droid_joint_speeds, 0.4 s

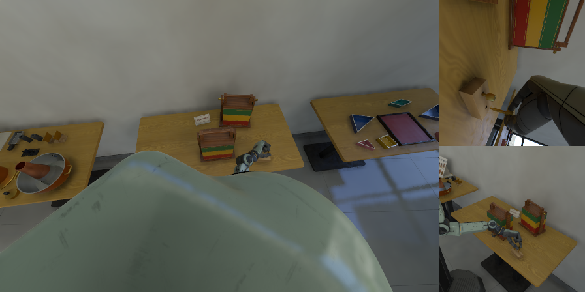R joints -25 -5 88 -57 -37 -3, 594 82 856, 55 -65 -53, 76 65 -1, 0, tips 19 43 148, 21 72 150, 8 52 79, -14 50 70. Torso joints 768. Head 43 63. Camera 76 43 1728, 34 31 -89, 68 -73 0

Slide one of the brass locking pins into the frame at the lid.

[0.08, 0.09, 0.44, 1.17, -0.54, -0.85, 1.00, 0.000, 0.000, 0.000, 0.000, 0.000, 0.000, 0.000, 0.005, -0.003, 0.000, 0.002, -0.004, 0.000, 0.00, 0.00]
